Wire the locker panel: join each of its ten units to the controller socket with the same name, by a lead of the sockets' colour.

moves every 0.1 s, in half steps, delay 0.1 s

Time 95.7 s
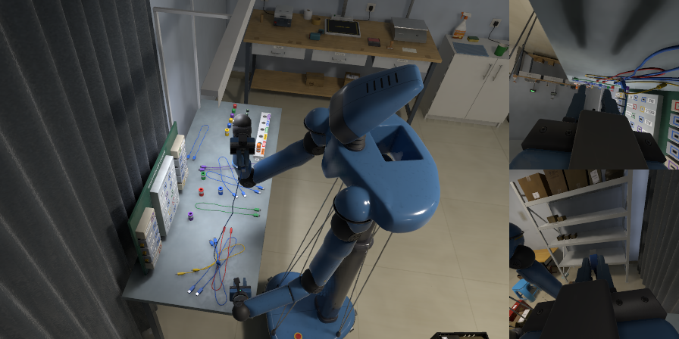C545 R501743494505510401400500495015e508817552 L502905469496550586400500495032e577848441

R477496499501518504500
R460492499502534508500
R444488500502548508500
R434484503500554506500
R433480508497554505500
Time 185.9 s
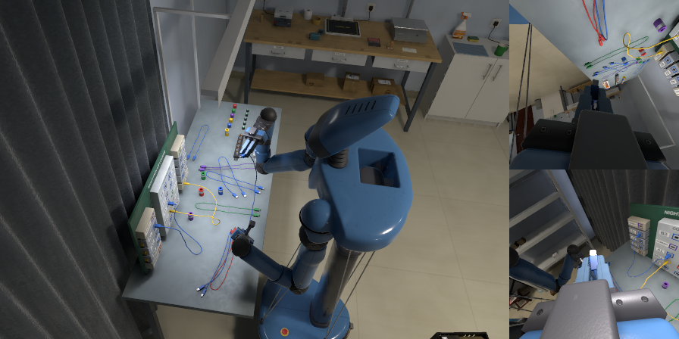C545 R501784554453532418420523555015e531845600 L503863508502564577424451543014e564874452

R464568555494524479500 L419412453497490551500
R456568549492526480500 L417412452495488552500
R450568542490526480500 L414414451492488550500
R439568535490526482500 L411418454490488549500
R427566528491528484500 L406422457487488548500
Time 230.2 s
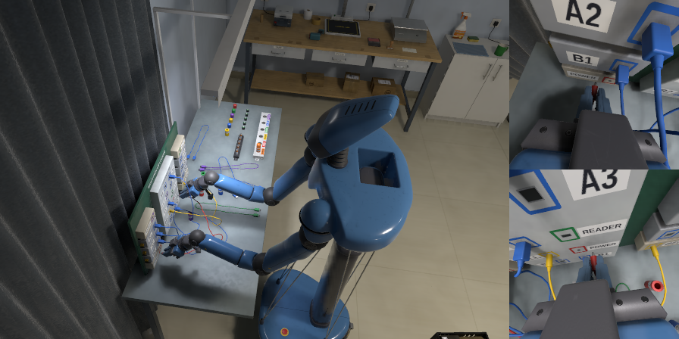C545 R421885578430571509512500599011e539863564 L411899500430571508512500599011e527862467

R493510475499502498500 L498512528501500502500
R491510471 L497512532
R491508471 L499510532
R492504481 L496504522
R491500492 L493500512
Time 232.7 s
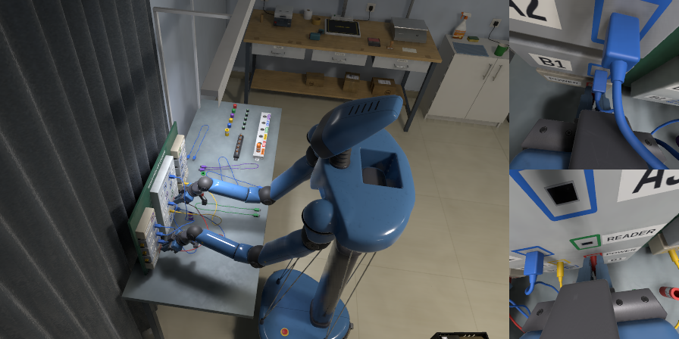C545 R414887571430571510513500599011e532859561 L407902508429570508511501599011e521857472

R498500501500500500511 L498500501502500499511
R500500500 L500500500
R500500500500500500500 L498500501500500500500
hold
L498500499
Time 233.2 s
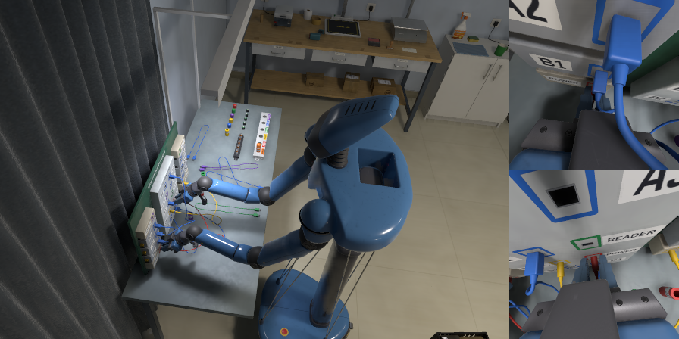C545 R414887571431571509513500599022e533859561 L406902508429570508511500599019e522858472

hold
R502498499 L502498499
R510492499 L508494500
R524486497 L520488498
R547476496 L542476494
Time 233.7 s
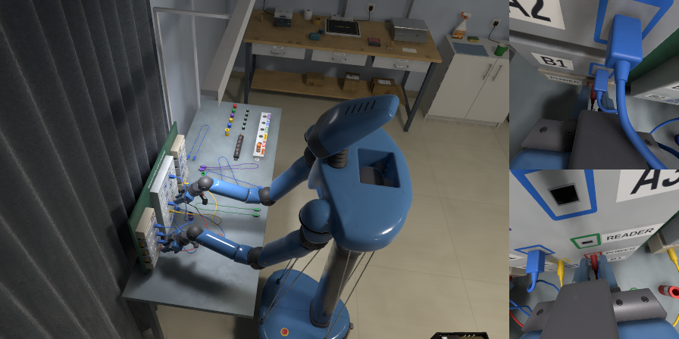C545 R415886571431571510513500599022e534860561 L408902508429570508511500599022e522859471

R568464498498500501500 L562464485500502500500
R587458503498498501500 L576454469501502498500
R597454510498498501500 L584450454503502497500
R602458519496498499500 L586448439503502495500
R602462526496496499500 L584448427503502495500
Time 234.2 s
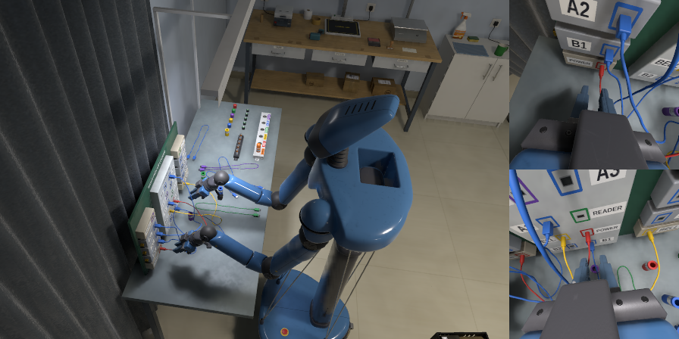C545 R440875573430571507512502599022e552869561 L429889498431571511513498599022e541869463

R602464532 L578450418503502495500
R601466538499498498500 L574452413503504495500
R601470543500498500500 L570452408
R600472547 L569452404
R597472550 L567452403500502500500
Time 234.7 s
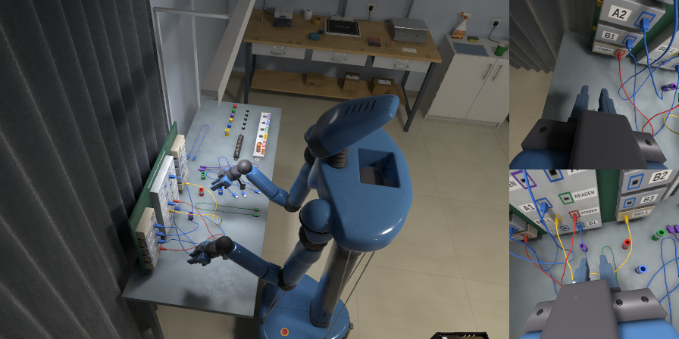C545 R468866583430571505510503599022e570873562 L449875474433573514516495599022e556873454

R592474550502502499500 L562454400
R578480543504504499500 L557456399497498503500
R561486536504504499500 L554460402495496504500
R542490527504504499500 L546466415495496504500
R524494518 L536472431495496504500
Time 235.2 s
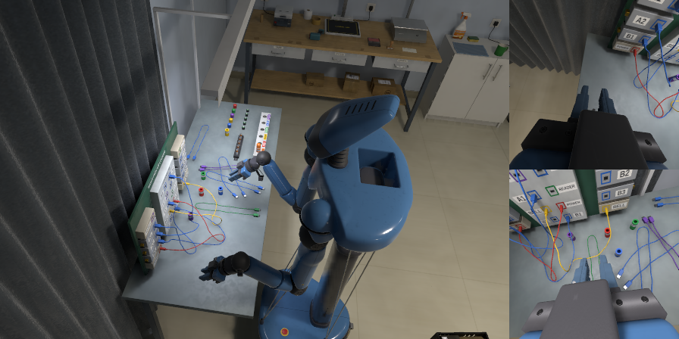C545 R486861593430571508512501599022e578874561 L464865450431572513515497599022e564874451

R511498507 L523480451
L512488471496498501500
L506496486
hold
L500500500
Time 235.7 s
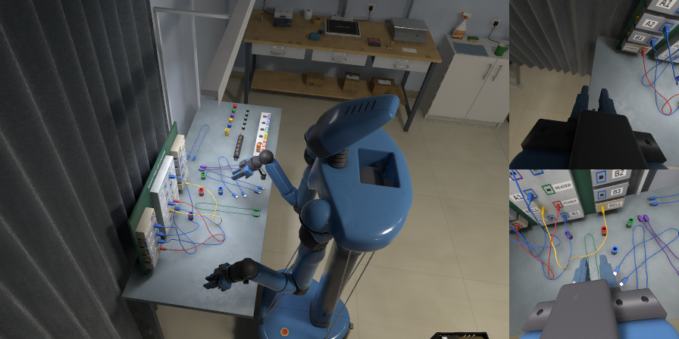C545 R488861595430571509513500599022e579874560 L468861441430571509514500599022e566874451

hold
B500499500
B497494500
B493484500
B488474500
B485466500
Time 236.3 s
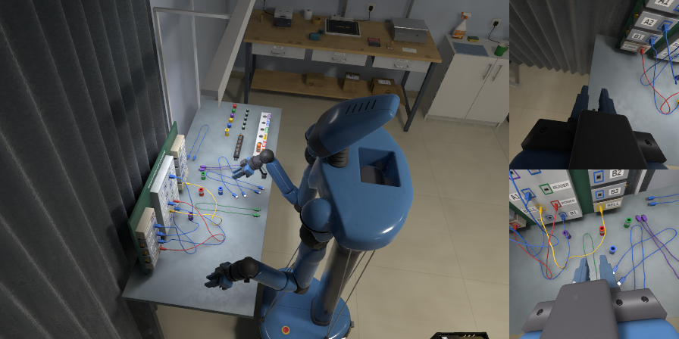C545 R491861599431571509513500599022e583874566 L471862445430571510513500599022e569874456

R505500511 B483464500
B484465500
B487472501
B492481501
R495498491 L495504491 B497492500
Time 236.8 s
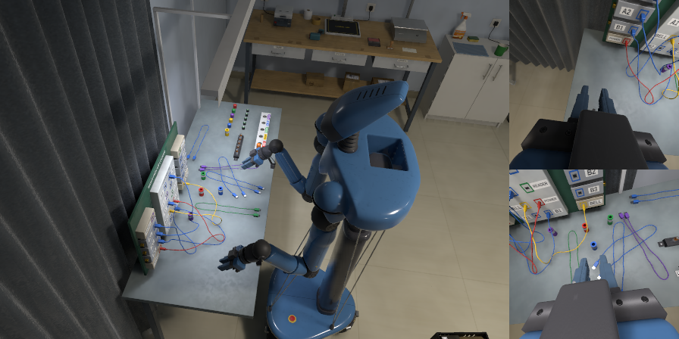C545 R502861616430571508512501599022e592874580 L482860463430570509513501599022e578874470

B500494500
B501485500
B502470500
B502459500
B502451499
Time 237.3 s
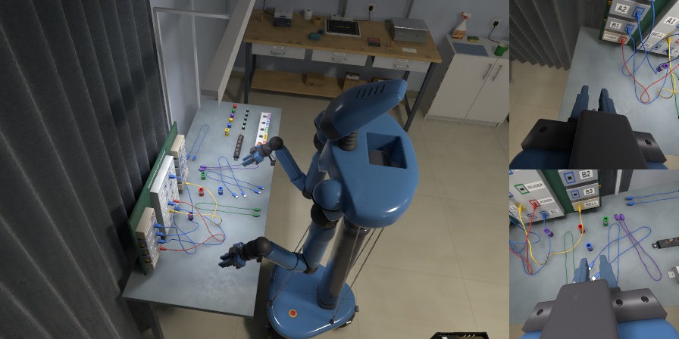C545 R502860623430571509512499599022e593874588 L482862469430571510513500599022e580874479

B501448499
B502451500
B502459501
B502468500
B501479500
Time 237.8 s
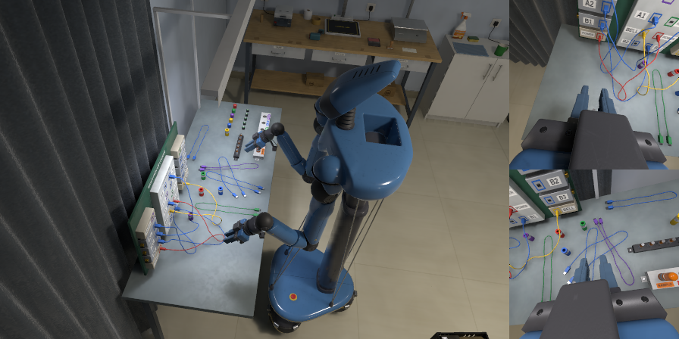C545 R505861652430571508512501599022e595874615 L485861498430571509513501599022e582874505

B500491500
hold
hold
hold
hold
